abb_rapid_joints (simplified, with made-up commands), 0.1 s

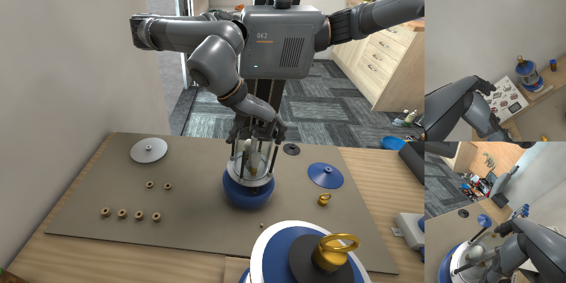R joints 79 69 -63 102 125 -69 -51, 547 -110 220, 4 2 -100, -14 99 1, 96, tips 17 -13 122, 29 105 124, 6 107 125, -13 40 63. L joints 108 56 -57 66 -100 97 -148, 610 120 500, -1 0 -100, -100 0 1, 96, tips 17 13 122, 29 -106 123, 6 -107 125, -18 -107 121. Torso joints 652. Base. Camera 952 -176 562, -75 -7 -66, -8 100 -2
T_ROB_R: MoveAbsJ [79.2,68.9,-63.0,102.2,125.4,-69.3,-51.5], v10, fine, tool0;
T_ROB_R: g_MoveTo 96.0;
T_ROB_R: Set_thumb [17.0,-13.4,121.6];
T_ROB_R: Set_index [28.9,104.6,124.0];
T_ROB_R: Set_middle [5.6,106.5,124.9];
T_ROB_R: Set_ring [-13.2,40.1,63.5];
T_ROB_L: MoveAbsJ [108.4,56.5,-56.9,65.7,-99.5,96.8,-147.8], v10, fine, tool0;
T_ROB_L: g_MoveTo 96.0;
T_ROB_L: Set_thumb [16.9,12.6,122.0];
T_ROB_L: Set_index [29.1,-106.0,123.5];
T_ROB_L: Set_middle [5.6,-106.9,124.6];
T_ROB_L: Set_ring [-18.0,-107.0,121.0];
Set_torso [651.6];
Set_base [0.0,0.0,0.0];

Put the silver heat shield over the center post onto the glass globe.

T_ROB_R: Set_thumb [17.0,-12.8,121.9];
T_ROB_R: Set_index [29.0,106.0,123.8];
T_ROB_R: Set_middle [5.6,106.4,124.8];
T_ROB_R: Set_ring [-13.1,40.0,66.4];
